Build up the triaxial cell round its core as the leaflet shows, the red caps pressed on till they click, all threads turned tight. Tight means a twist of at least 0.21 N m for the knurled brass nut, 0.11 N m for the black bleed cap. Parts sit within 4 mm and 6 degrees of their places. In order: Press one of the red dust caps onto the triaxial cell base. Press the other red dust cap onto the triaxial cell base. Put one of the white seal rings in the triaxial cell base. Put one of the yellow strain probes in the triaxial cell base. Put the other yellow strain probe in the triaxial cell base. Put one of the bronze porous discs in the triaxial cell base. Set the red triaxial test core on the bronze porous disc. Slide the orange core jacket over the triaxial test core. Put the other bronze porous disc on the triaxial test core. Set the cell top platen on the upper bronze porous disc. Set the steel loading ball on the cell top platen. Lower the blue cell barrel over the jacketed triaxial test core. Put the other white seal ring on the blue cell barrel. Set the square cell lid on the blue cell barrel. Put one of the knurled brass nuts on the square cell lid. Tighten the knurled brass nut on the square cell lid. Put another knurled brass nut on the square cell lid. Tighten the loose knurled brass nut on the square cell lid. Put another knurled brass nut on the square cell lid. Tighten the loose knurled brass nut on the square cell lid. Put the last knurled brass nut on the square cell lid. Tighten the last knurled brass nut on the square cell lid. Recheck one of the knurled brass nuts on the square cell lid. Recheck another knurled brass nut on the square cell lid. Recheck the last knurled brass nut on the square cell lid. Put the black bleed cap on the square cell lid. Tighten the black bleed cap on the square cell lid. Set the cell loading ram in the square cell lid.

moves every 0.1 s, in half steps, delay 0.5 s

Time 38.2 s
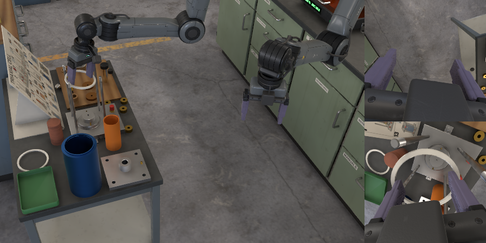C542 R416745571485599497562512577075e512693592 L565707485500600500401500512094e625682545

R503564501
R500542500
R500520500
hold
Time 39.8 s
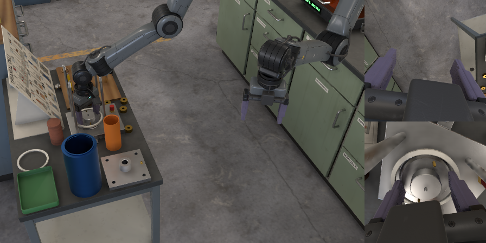C542 R418788571500600500563500578075e493686589 L565707485500600500401500512094e625682545

R500500500500500500490
R500500500500500500490
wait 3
R500496500
R500474500e516510513
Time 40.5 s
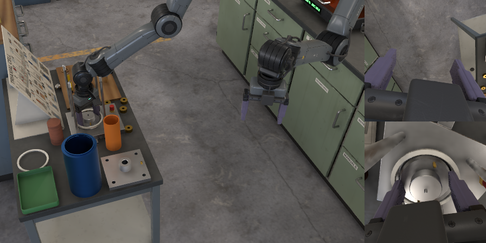C542 R418788571500600500563500578072e493686589 L565707485500600500401500512094e625682545

R500448500500500500483
R501422502
R500402500500502500467
R497394503
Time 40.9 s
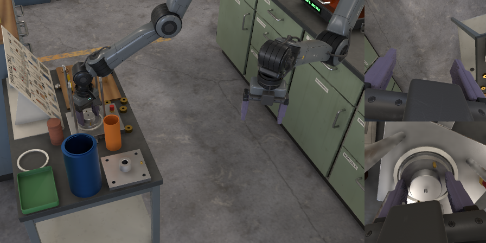C542 R418788571500600500563500578065e493686588 L565707485500600500401500512094e625682545

R496396511500502500463
R490402528
R483412551500502500500
R474426572
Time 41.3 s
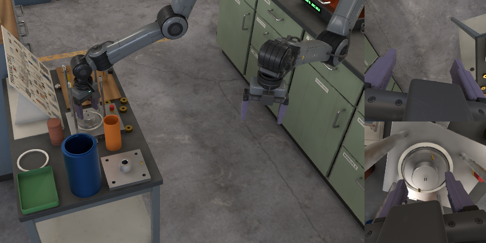C542 R418777571500600500563500578065e500689591 L565707486500600500401500512094e625682545

R469442585
R463458592
R460470593501500497500
R453482594
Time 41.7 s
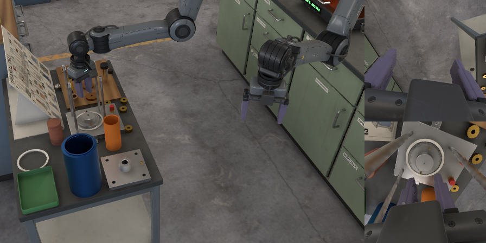C542 R417754573499600500564501577028e506691591 L565707485500600500401500512094e625682545

R447490590
R445494585500498500500
R446496573
R458498555
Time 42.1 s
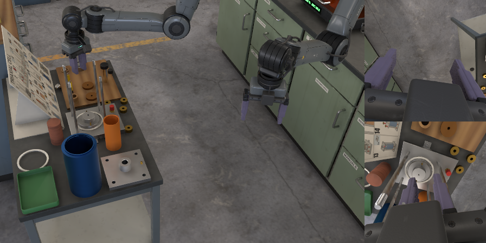C542 R409740594499600499565501576028e498689595 L565707485500600500401500512094e625682545

R472498536
R486500517
hold
hold
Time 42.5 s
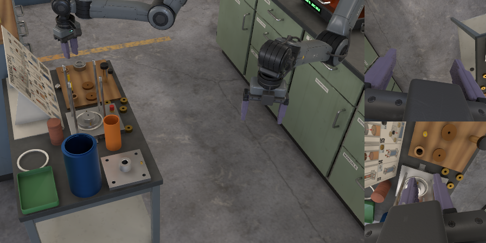C542 R397738613500600499564501577028e485681602 L565707486500600500401500512094e625682545

hold
hold
R500502500
R500508500e499506503 L500508500e502508499
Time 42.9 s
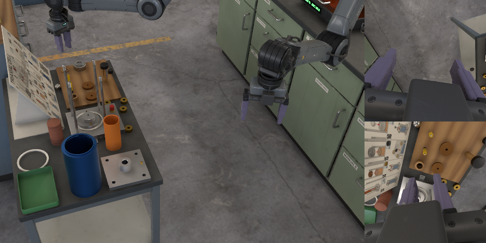C542 R391738620500600499564500577028e480678605 L565707486500600500401500512094e625682545

R502520499e499520503 L500520500e502522499
R501534502e500534500 L501534502e500536500
R501546502e500540500 L500544500e501542502
R499550498e500540500 L500550500e502544504
R500546500e500540500 L500548500e502542504
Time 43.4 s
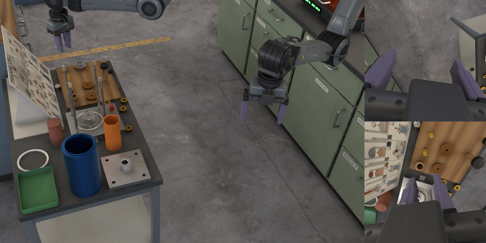C542 R391738620500600500564500577028e480678605 L565707485500600500401500512094e625682545

R500542500e500540500 L500544500e501540502
R500540500e500540500 L500540500e500540500
R500538500e500540500 L500538500e502540499
R500536500e500540500 L500536500e501540497
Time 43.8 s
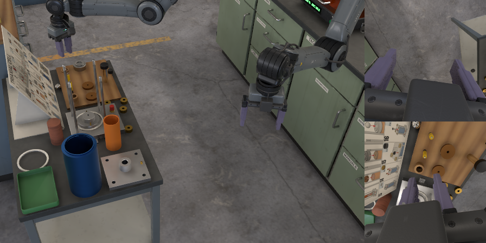C542 R392747620500600500564500577028e480687606 L565715485500600500401500512094e625691546

R500540500e500540500 L500540500e500540500
R500540500e500540500 L500540500e500540500
R500538500e500540500 L500538500e500540500
R500534500e500540500 L500532500e499540498
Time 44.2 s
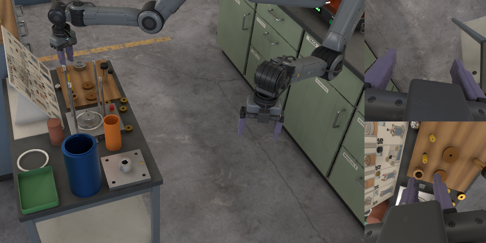C542 R392757620500600500564500577028e480696606 L565725486500600500401500512094e625700546

R500522500e499536498 L500522500e498534496
R500508500e499518498
Re500502500
hold
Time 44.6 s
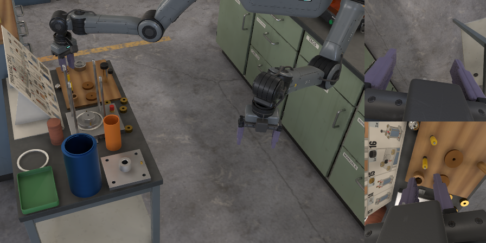C542 R392764620500600500564500577028e480703606 L565733486500600500401500512094e625707546

hold
hold
R500526500 L500502500
R500550500502500499500
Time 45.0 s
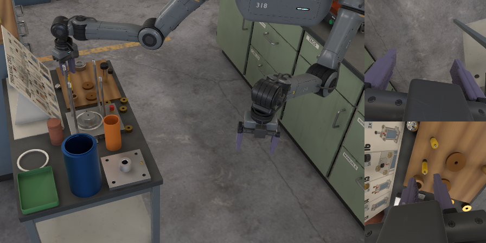C542 R392769620500600500564500577028e480710606 L565738486500600500401500512094e625714545

R502556499
R500550500500500500478
R500544500
R500534500
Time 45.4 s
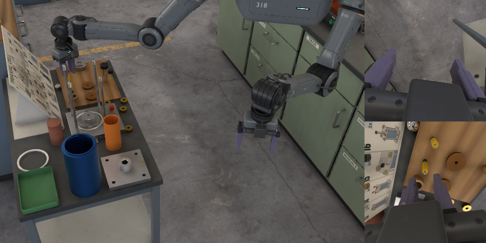C542 R391770620500600500564501577028e480709606 L565738486500600500401500512094e625713545

R500518500
hold
hold
hold
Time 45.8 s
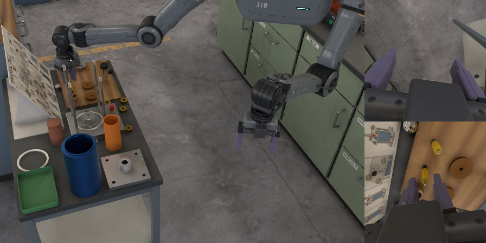C542 R392782620501600500564499577028e478707607 L565738486500600500401500512094e625713545

hold
R501500502 L500496500
R501490502e502490499 L500486500e500488500
R500474500e502472499 L500472500e501472502
R500460500e502462499 L500460500e500460500
R500450500e504462498 L500452500e499458498
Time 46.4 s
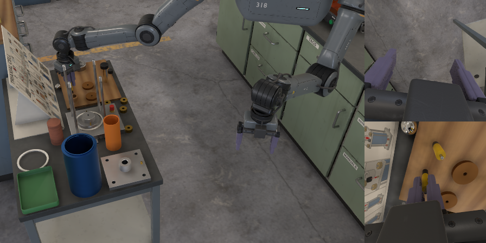C542 R391784620501600500564500577011e478707607 L565738486500600500401500512094e625713545

R500450500e504462498 L500452500e499458498
R500458500e500460500 L500458500e500460500
R500462500e501460502 L500462500e500460500
R500462500e501460502 L500462500e500460500
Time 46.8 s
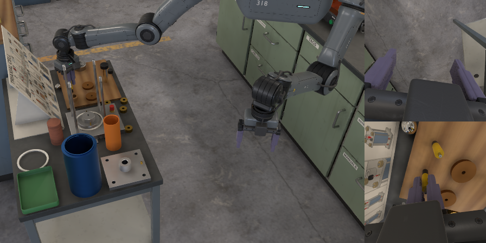C542 R392781620500600500564500577011e478702607 L565733485500600500401500512094e625708545

R500460500e500460500 L500460500e500460500
R500460500e500460500 L500462500e500460500
R500462500e500460500 L500462500e501460502
R500462500e500460500 L500462500e500460500
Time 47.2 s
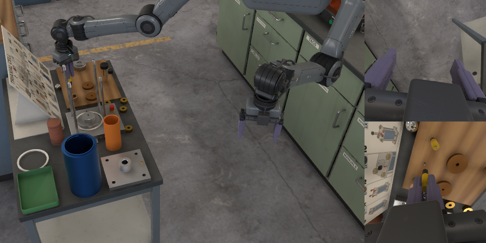C542 R392770620500600500564500577011e478693607 L565723485500600500401500512094e625699545

R500462500e500460500 L500462500e500460500
R500468500e498458501 L500470500e503462503
R500482500e496468502 L500484500e502474504
R500496500
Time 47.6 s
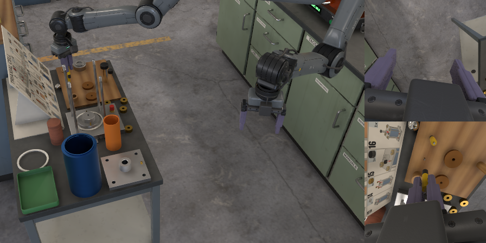C542 R392761620500600500564500577011e478685607 L565714485500600500401500512094e625690545

hold
hold
hold
hold
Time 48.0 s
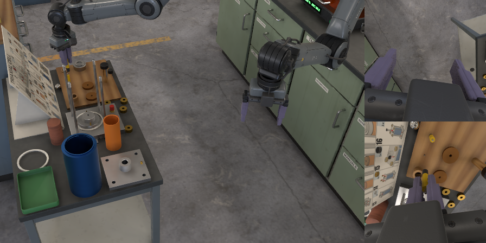C542 R392754620500600500564500577011e478676607 L565707485500600500401500512094e625682545

R512492477
R527484451
R543484427500496500500 L502498499
R551482415500490500500
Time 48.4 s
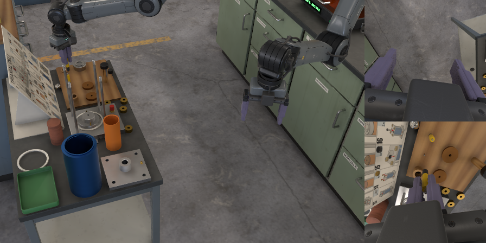C542 R392754620500600500564500577011e478676607 L565707485500600500401500512094e625682545

R555478409500482500500
R556478407500478500500
R553480405500474500500
R552486404500470500500
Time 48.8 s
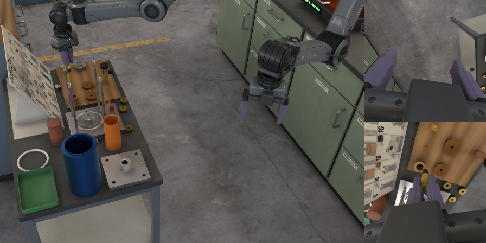C542 R396752613500600500563500577011e483680605 L565707485500600500401500512094e625682545

R548502403500470500500
R542522406499470498500
R533546414499472498500
R522566425499476498500
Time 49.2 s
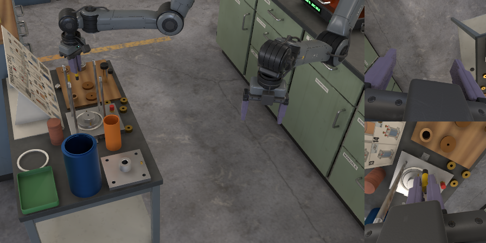C542 R409746590499600501550500587011e500689595 L565707486500600500401500512094e625682545

R515582450499478498500
R508584473500482500500
R503568492
R500546500498498501500
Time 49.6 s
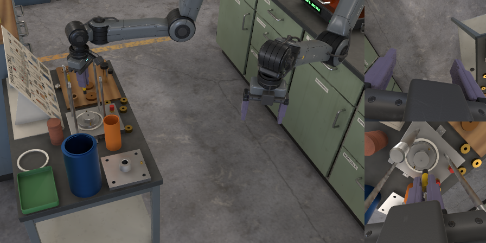C542 R418749572499600501531500595011e506691591 L565707486500600500401500512094e625682545

R498524501
hold
hold
hold
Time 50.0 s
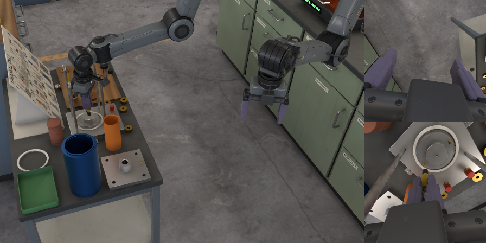C542 R421767562500600501517499599011e504691591 L565707486500600500401500512094e625682545

R502510499
R502520499
R500522500
R500520500
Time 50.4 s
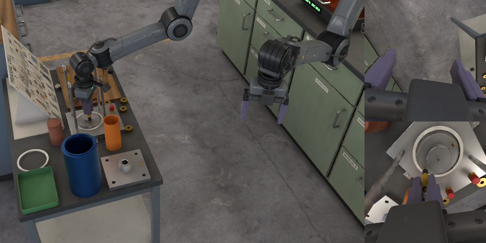C542 R421771562500600500516500599011e502690591 L565707486500600500401500512094e625682545

R500520500
R500518500
R500510500
hold
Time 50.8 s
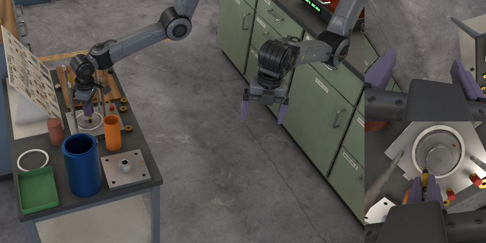C542 R421774562500600500517500599011e501690591 L565707486500600500401500512094e625682545

hold
R503502501500500500510
R503502501500500500509
hold
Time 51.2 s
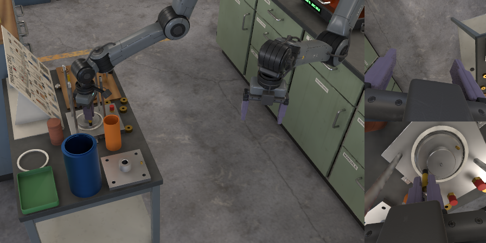C542 R421778562500600500517500599011e500689591 L565707486500600500401500512094e625682545

hold
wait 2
R497494499
R500472500
R500446500
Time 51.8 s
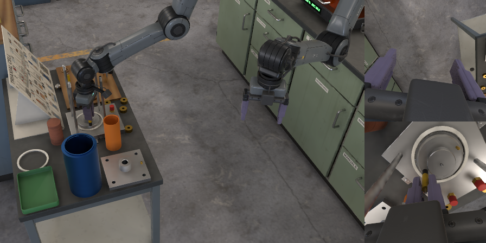C542 R421778562500600500517500599020e500689591 L565707486500600500401500512094e625682545

R499420503
R496402506499502498500
R489402526499516498500
R480412550502534499504
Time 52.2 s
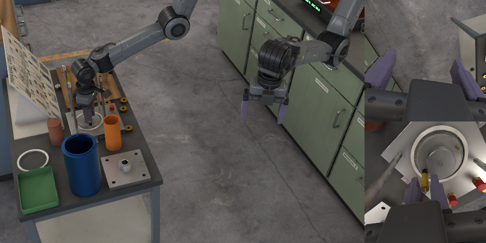C542 R421778562500600500517500599020e500689591 L565707486500600500401500512094e625682545

R473434575502552499500
R468454588500562500506
R469466590500566500500
R469470585502568499500
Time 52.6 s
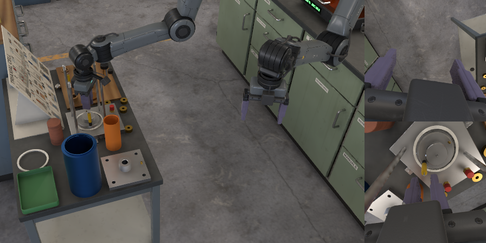C542 R421758563500600500519500598020e506691590 L565707486500600500401500512094e625682545

R467472580502568499500
R467472575500568500500
R466472573500566500500
R464472574502566499503
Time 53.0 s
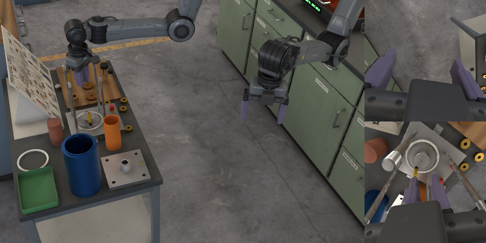C542 R414745580500600500556500583026e504691592 L565707486500600500401500512094e625682545

R460472574502566499500
R456472575501566502500
R453470579501566502500
R451470580502564499500
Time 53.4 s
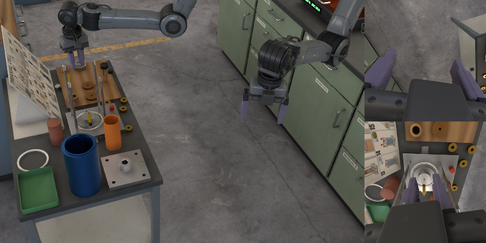C542 R408739595500600500587500549026e498689595 L565707486500600500401500512094e625682545

R454470576502556499500
R461472567501544502500
R473482549501530502500
R482492529502516499500
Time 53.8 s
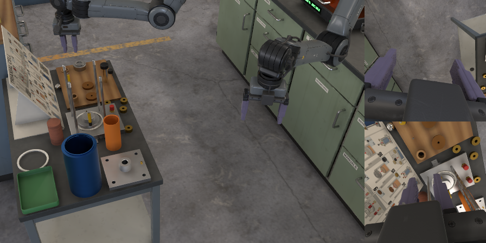C542 R398732614500600500600500493029e485682603 L565707486500600500401500512094e625682545

R490498513502506499500
hold
R501500502
hold
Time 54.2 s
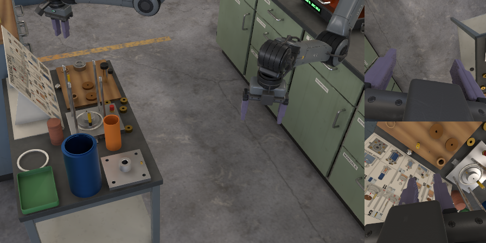C542 R388726630500600500589500455029e474673608 L565707486500600500401500512094e625682545

hold
hold
R500502500e507508501 L500504500
R500510500e505516502 L500512500e500510500
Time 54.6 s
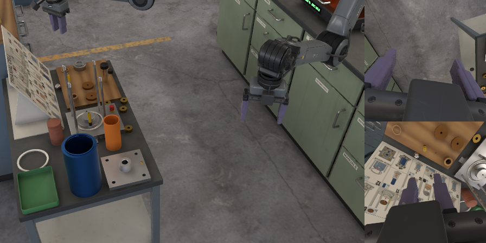C542 R386726632501600500587500451029e472671609 L565707486500600500401500512094e625682545

R502524499e502524499 L500522500e500522500
R501534497e499534498 L500532500e500534500
R500544500e500540500 L500542500e501542502
R501552502e500542500 L500552500e502544504
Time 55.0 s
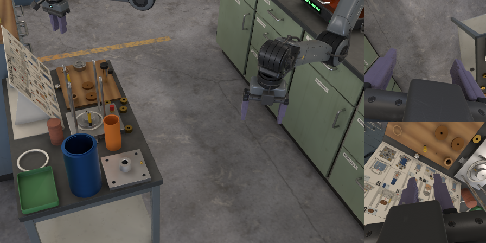C542 R386726632500600501587500451029e472671609 L565707486500600500401500512094e625682545

R500550500e501542497 L500550500e503542503
R499542498e500540500 L500544500e503542501
R500540500e500540500 L500540500e500540500
R500540500e500540500 L500540500e500540500
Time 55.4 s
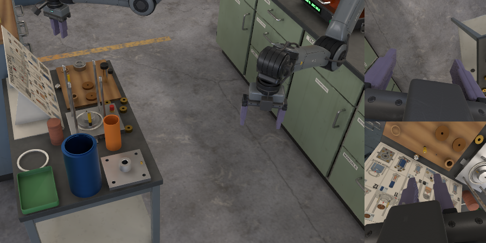C542 R386732632500600501587500451029e473676609 L565713485500600500401500512094e625687545

R500538500e500540500 L500538500e500540500
R500538500e500542500 L500538500e500540500
R500538500e500542500 L500538500e500540500
R500540500e500542500 L500540500e500540500
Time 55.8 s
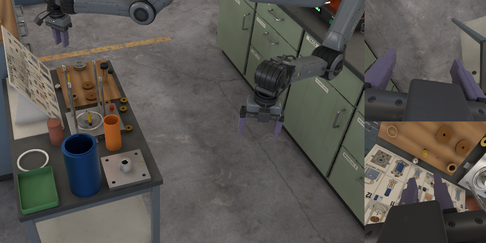C542 R386743632500600501587500451029e473688609 L565725485500600500401500512094e625699546

R500542500e500542500 L500542500e500542500
R500542500e500542500 L500542500e500542500
R500540500e500542500 L500540500e500542500
R500540500e500542500 L500540500e500542500
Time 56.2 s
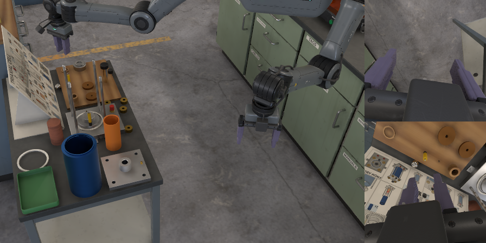C542 R386752632500600501587500451029e473697609 L565734486500600500401500512094e625708546

R500540500e500542500 L500540500e502542499
R500534500e500542500 L500534500e501540497
R500524500e501536502 L500522500e498532496
R500512500 L500510500e499518498
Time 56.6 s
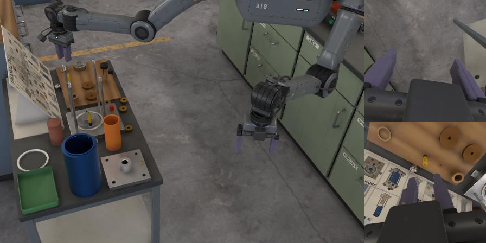C542 R386762632500600501587500451029e473706609 L565743486500600500401500512094e625717546

hold
hold
hold
hold
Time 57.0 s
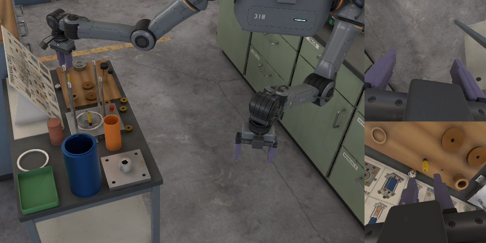C542 R387769632500600501587500451029e473715609 L565750486500600500401500512094e625726545

R500526500498502501500 L500502500
R500550500
R502556499
R502550499500500500477
R500542500
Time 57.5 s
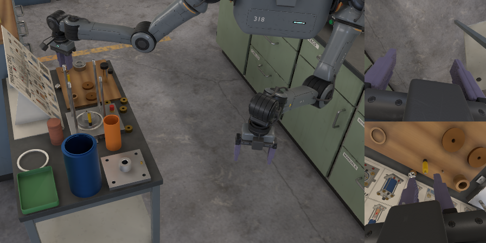C542 R387769632500600501587500451029e473716609 L565750486500600500401500512094e625726545

R498532501
R498518501
hold
hold
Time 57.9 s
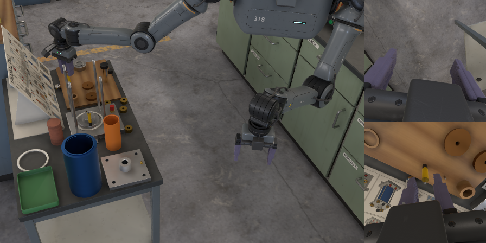C542 R387780632501600500587499451029e472715608 L565750486500600500401500512094e625726545

hold
hold
R502502499 L500496500
R502492499e504490498 L500488500e500486500
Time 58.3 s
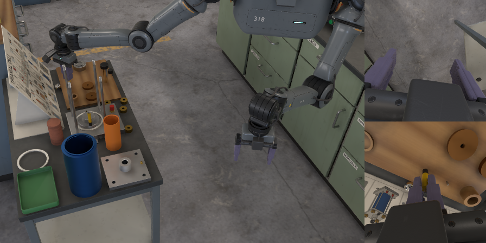C542 R386784632501600500587499451011e471714607 L565750486500600500401500512094e625726545

R502478499e502472499 L500474500e501472502
R500462500e500460500 L500462500e501462502
R500452500e503460501 L500452500e499458498
R500448500e503460501 L500450500e498456496
R501452502e502460499 L500454500e499458498
R500460500e500460500 L500462500e500460500
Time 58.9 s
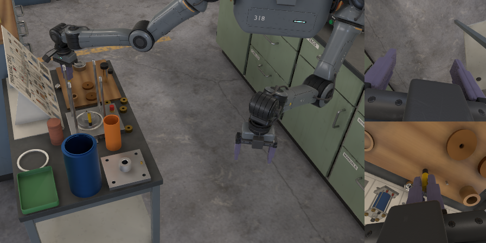C542 R387782632500600500587500451011e472711607 L565747486500600500401500512094e625723545

R498460501e500460500 L500460500e500460500
R500462500e500460500 L500462500e500462500
R500462500e499460498 L500462500e501462502
R500462500e499460498 L500462500e500460500
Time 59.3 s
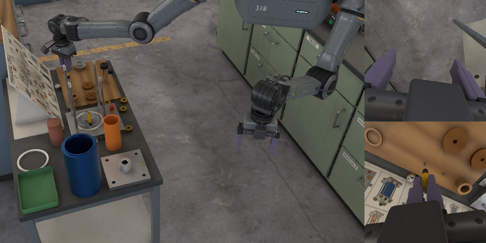C542 R387771632500600500587500451011e472703607 L565737486500600500401500512094e625714545

R500460500e500460500 L500460500e500460500
R500460500e500460500 L500460500e500460500
R500462500e500460500 L500462500e501460502
R500466500e500460500 L500468500e501462502
